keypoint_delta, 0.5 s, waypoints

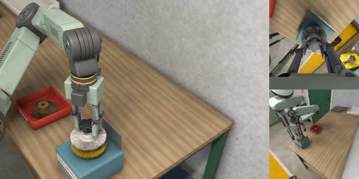R -102 589 617, 0 100 0, 96 0 -28, 41. Base. Camera 1610, 3 60 80, 100 -4 0

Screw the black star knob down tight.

R501500501552499538449499460 B499500500
